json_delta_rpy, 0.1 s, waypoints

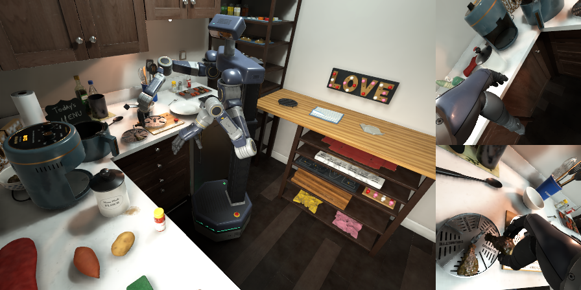R 557 -84 91, 0 -2 -100, 23 -97 2, 37, tips 15 18 125, 24 70 126, 6 72 125, -10 43 56, -22 42 51. L 332 414 210, 0 0 -100, -100 0 0, 96, tips 15 12 123, 21 -106 124, 4 -106 125, -13 -107 122, -28 -104 102. Base. Camera 439 1274 818, -23 -79 -56, -97 25 5

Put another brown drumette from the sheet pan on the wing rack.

{"right": {"position": {"x": -0.1, "y": -0.2, "z": -58.5}, "rotation": {"roll": 0.1, "pitch": 0.1, "yaw": -1.3}, "grip": 0.24, "thumb": {"thumb_x": 1.2, "thumb_y": 10.6, "thumb_z": -1.2}, "index": {"index_x": -0.9, "index_y": -3.9, "index_z": -0.6}, "middle": {"middle_x": -0.1, "middle_y": -5.6, "middle_z": -1.6}, "ring": {"ring_x": -0.1, "ring_y": 0.2, "ring_z": -0.1}, "little": {"little_x": 0.3, "little_y": 0.0, "little_z": 0.0}}, "left": {"position": {"x": 0.1, "y": -0.2, "z": 0.0}, "rotation": {"roll": 0.1, "pitch": -0.1, "yaw": 0.0}}, "base": {"forward": 0.3, "left": -0.2, "turn_left": 0.0}}
